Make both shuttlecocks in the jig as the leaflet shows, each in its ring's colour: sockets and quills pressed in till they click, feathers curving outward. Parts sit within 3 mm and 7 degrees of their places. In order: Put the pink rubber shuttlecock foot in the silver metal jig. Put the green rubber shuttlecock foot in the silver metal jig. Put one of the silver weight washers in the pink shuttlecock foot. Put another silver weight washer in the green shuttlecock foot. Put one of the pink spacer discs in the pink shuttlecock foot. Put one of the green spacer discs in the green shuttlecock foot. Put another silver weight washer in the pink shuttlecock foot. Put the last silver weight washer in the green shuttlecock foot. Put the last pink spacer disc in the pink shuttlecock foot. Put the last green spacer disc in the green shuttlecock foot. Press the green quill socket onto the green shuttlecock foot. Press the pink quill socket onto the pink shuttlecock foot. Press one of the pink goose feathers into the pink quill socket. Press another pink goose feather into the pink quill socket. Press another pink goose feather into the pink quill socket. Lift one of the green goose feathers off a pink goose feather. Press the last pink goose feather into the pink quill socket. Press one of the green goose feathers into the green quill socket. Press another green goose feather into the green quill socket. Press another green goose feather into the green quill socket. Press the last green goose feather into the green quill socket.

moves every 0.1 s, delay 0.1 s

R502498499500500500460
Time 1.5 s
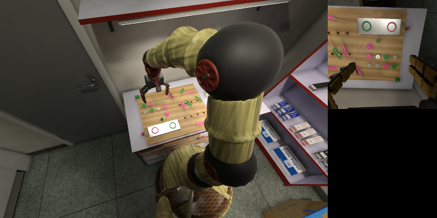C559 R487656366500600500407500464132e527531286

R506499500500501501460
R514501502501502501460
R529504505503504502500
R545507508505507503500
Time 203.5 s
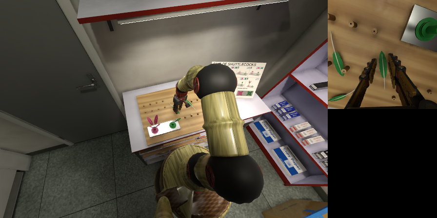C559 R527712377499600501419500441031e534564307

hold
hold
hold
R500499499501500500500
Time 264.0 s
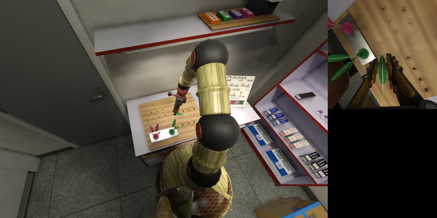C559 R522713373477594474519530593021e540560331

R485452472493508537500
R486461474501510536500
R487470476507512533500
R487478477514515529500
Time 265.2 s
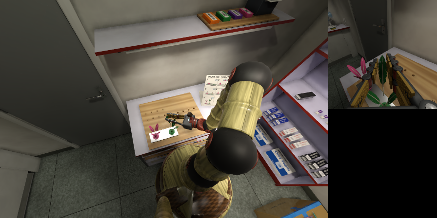C559 R508699351415531542544500590021e566575319

R500519498
R501513498
R500508497500500500500
hold
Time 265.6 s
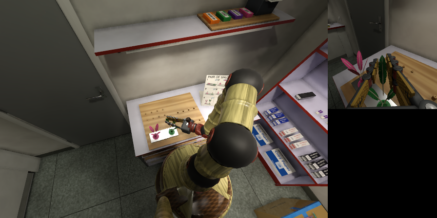C559 R508707350416531544546499589021e568581322

R499500499
hold
hold
R500499498
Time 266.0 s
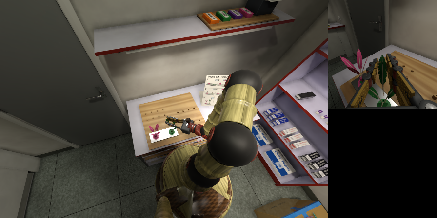C559 R508707350416531544546499589021e568582322

R501499497
R503500497
R504501497
R504501497
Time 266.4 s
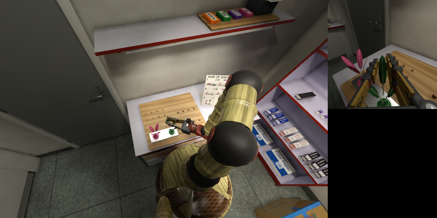C559 R509708350416531544546499589021e569582322

R503501496
R503501496
R501502497
R500503499
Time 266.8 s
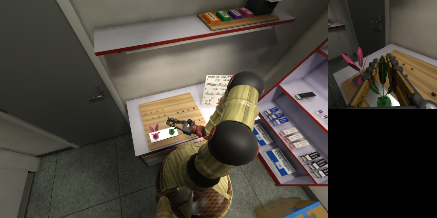C559 R510709349416531544546499589021e571584322

hold
R500501499
R500501498
R500502498
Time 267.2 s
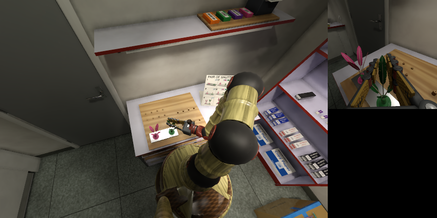C559 R510710349416531544546499589021e571585322

hold
R499501499
R499502499
R499503499
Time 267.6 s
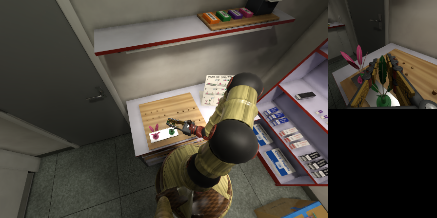C559 R510711349416531544546499589021e571586323

R500503499
R500503499
R500503498
R499503498
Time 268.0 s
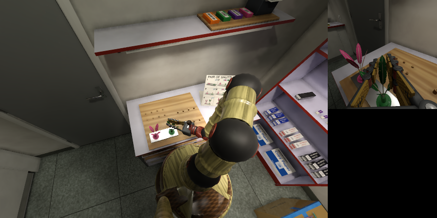C559 R510713349416531544546499589021e572588324

R499503499
R500503499
R500503499
R500499499
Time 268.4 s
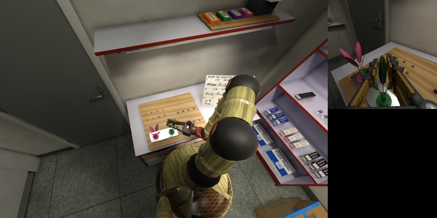C559 R510715349415530544546499589021e572590325

hold
hold
R499498498
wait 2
R500498499500500500510
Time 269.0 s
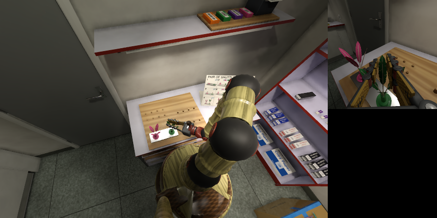C559 R510714349416531544546499589021e572589324

R500498499500500500507
hold
hold
hold
hold
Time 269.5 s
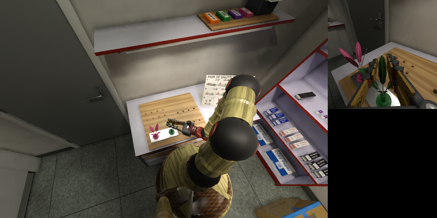C559 R510714349416531544546499589029e572589324

hold
R499496498
R499490498
R499481499
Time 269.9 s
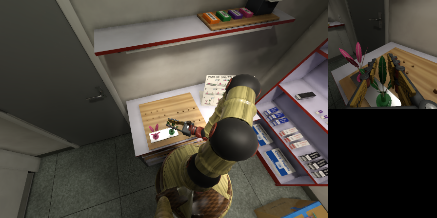C559 R510713349416531544546499589029e572588324

R499471499500500500521
R499464500
R498459503
R496459508
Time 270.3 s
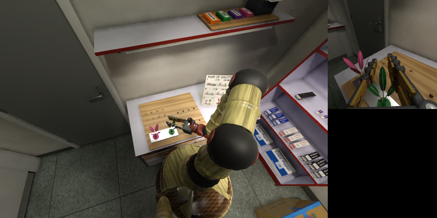C559 R510700349416532544546499589029e567574317

R495460514
R495467515
R496476512
R498486506
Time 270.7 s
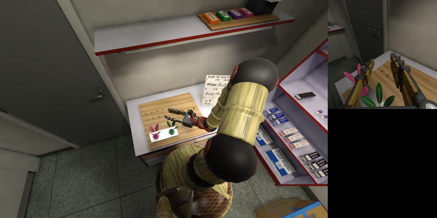C559 R508687355416532544546499589050e561562311

hold
hold
hold
R500499499500500499512
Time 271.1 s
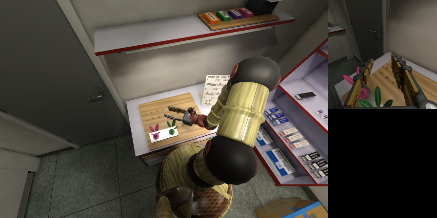C559 R508685356416531544546499589050e560561311

R501499498499500497500
R502500496497500493500
R505503494493500487500
R507504492490500481500
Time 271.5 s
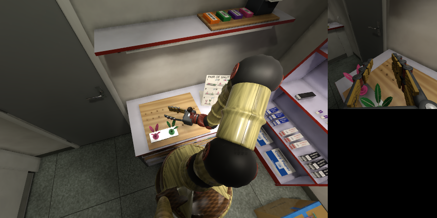C559 R509686355419541542546499589058e557556306

R508505492489500478500
R508504492490500479500
R506503493492499484500
R505501496494500489500
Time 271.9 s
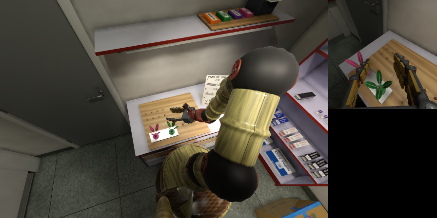C559 R513689352434567535546499589062e549544295

R503500498497500494500
R502499499
hold
hold
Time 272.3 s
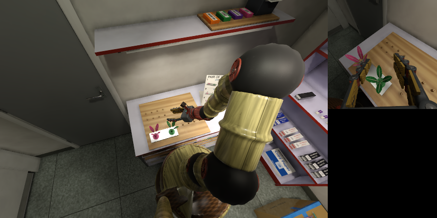C559 R513689352438571533546499589062e547542293

R499501498502499503467
R498503497504499508500
R496507496507499514500
R496510495509500519500
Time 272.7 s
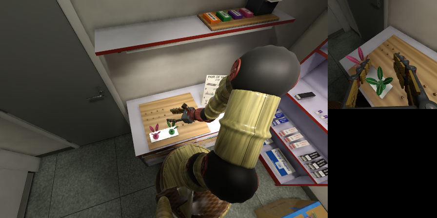C559 R512691351431563535544499590062e551547299

R496512494510500521500
R497513495510500519500
R497514496508500514500
R497515496505500509500
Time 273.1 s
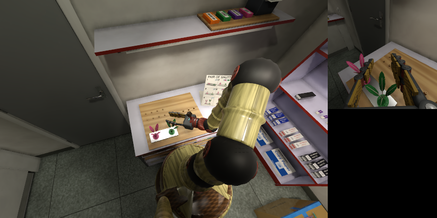C559 R510697349417538541544498590039e564566313

R497517496502500505500
R498518497501500502500
R499517499501501501500
R500515499
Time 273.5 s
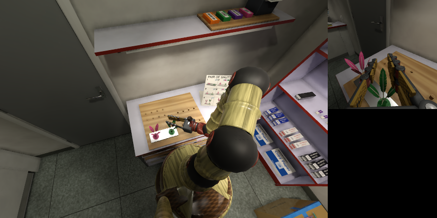C559 R510704349415532542544498590029e568577319

R500511499
R500506498
R500502498
hold
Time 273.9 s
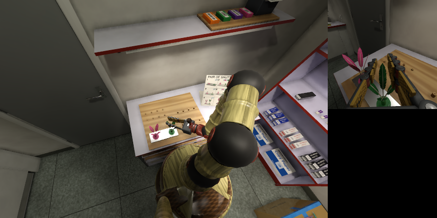C559 R510708349416532543545498589029e569581321

hold
hold
R499503499
R499508499
R500512499
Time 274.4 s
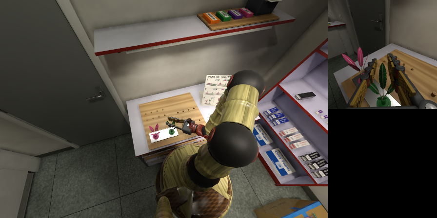C559 R510709349416532543545498589029e570583322

R500514499
R500511499
R500507499
hold
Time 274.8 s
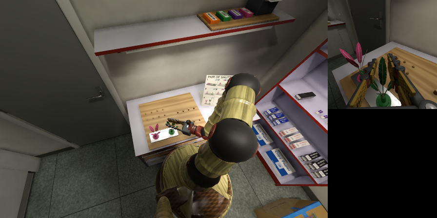C559 R510714349415532543545499589029e571588324

R499500498
hold
R499498498500500500489
R500498499
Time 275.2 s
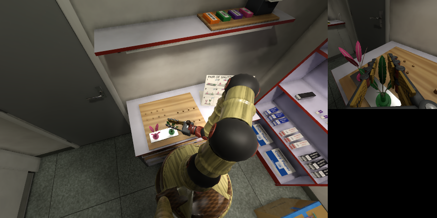C559 R510715349416532543545498589029e571588324

hold
hold
hold
hold
